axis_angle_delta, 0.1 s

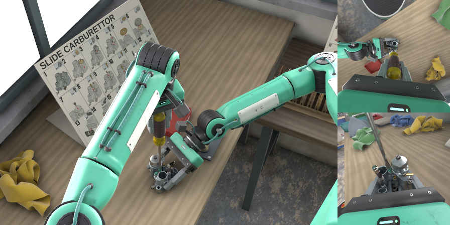R 561 -60 20, 26 85 -47, 96 -30 -1, 75. L 558 -61 250, 2 0 -100, 48 88 1, 31. Base. Camera 139 433 1053, 40 -51 -76, -79 -61 -1

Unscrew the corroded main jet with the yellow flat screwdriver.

right position: 0.0 0.0 0.0; rotation: -0.25 -0.96 0.14 0.3; gripper: 6.5
left position: 0.0 0.2 -0.2; rotation: -0.99 0.10 0.10 0.6; gripper: 0.0
base: 0.0 0.0 0.0
